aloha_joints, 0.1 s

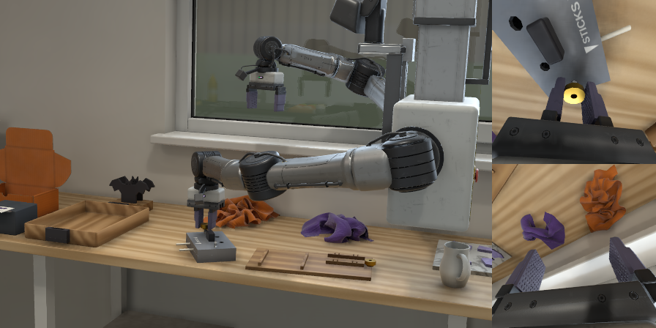R joints 124 52 -105 89 -70 102 -32, 528 -347 389, 1 0 -100, 93 -36 1, 94. L joints 76 -15 -79 35 -110 87 139, 623 -113 65, 0 0 -100, 100 1 0, 27. Torso joints 425. Base. Camera -89 1671 577, 31 -93 -17, -95 -32 3
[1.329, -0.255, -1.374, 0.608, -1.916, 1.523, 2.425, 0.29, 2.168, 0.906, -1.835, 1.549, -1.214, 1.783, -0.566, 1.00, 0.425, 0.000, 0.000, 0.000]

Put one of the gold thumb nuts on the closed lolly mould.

[1.322, -0.259, -1.378, 0.596, -1.919, 1.513, 2.418, 0.00, 2.168, 0.906, -1.835, 1.549, -1.214, 1.783, -0.566, 1.00, 0.425, 0.000, 0.000, 0.000]
